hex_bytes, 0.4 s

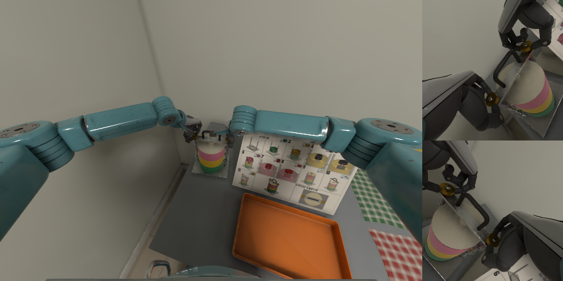R 76 437 415, 0 100 0, 2 0 100, 12, tips 17 28 107, 18 66 108, 6 45 72. L -75 439 442, -1 100 0, -49 0 -87, 13, tips 17 -27 106, 17 -66 108, 6 -45 63. Base. Head 0 46. Camera 629, 0 72 69, 100 0 0

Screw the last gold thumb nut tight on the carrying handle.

800800800800800800D0F78A7C780F85C83E807800800800800800800800800800FFF800800800800800800800800800800800800800800
